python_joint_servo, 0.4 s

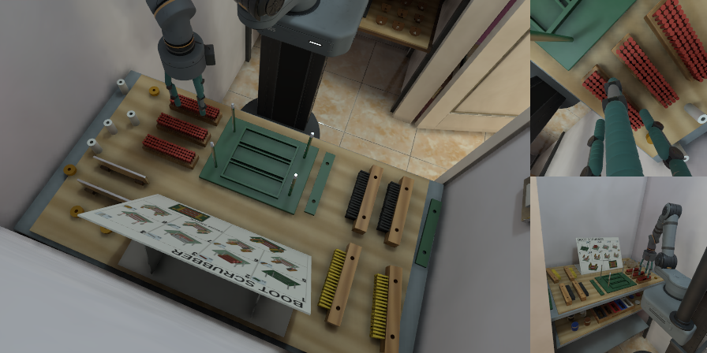R joints 17 9 13 141 -8 30 -123, 418 -146 78, 0 0 -100, 100 -1 0, 70. Torso joints 760. Base. Camera 887 205 838, -40 -11 -91, -37 93 5
arm.servo_j([0.295, 0.155, 0.230, 2.464, -0.131, 0.523, -2.148])
arm.gripper.move(0.070)
torso.move(0.760)
base.move(0.000, 0.000, 0.000)

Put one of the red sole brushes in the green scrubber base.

arm.servo_j([0.293, 0.157, 0.243, 2.462, -0.132, 0.511, -2.138])
